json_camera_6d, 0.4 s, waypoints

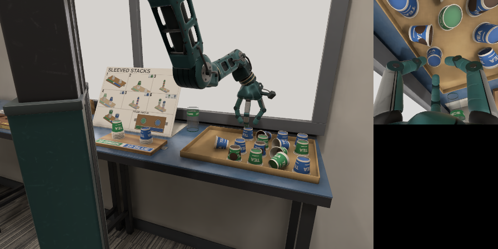R 239 -11 931, 0 95 31, -99 5 -16, 46, tips 0 -31 152, 26 15 152, -27 16 153. Base. Camera 356, -1 -95 -31
{"arm": {"position": [0.239, -0.011, 0.931], "rotation": [0.163, 0.306, -0.938, -0.987, 0.049, -0.155], "gripper": 0.046, "thumb": [0.000, -0.031, 0.152], "index": [0.026, 0.015, 0.152], "middle": [-0.027, 0.016, 0.153]}, "base": [0.000, 0.000, 0.000]}

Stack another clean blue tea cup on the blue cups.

{"arm": {"position": [0.241, -0.008, 0.932], "rotation": [0.164, 0.306, -0.938, -0.986, 0.057, -0.154], "gripper": 0.046, "thumb": [0.000, -0.031, 0.152], "index": [0.026, 0.015, 0.152], "middle": [-0.027, 0.016, 0.153]}, "base": [0.000, 0.000, 0.000]}
